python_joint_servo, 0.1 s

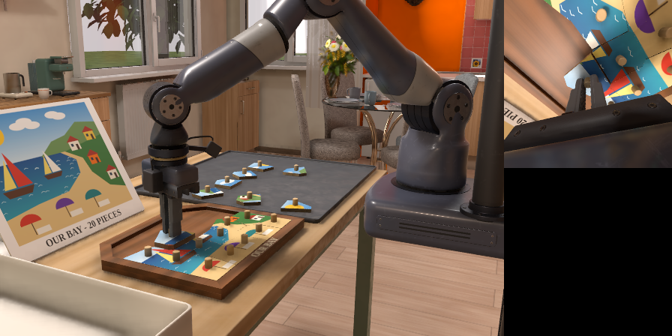R joints -48 58 61 -1 61 -21, 443 424 46, 1 -1 -100, -94 34 -1, 11. Torso joints 505. Base. Camera -79 1138 376, 44 -87 -24, -89 -45 0
arm.servo_j([-0.841, 1.007, 1.071, -0.014, 1.066, -0.372])
arm.gripper.move(0.011)
torso.move(0.505)
base.move(0.000, 0.000, 0.000)

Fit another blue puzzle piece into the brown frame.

arm.servo_j([-0.842, 1.015, 1.073, -0.015, 1.057, -0.371])
arm.gripper.move(0.000)
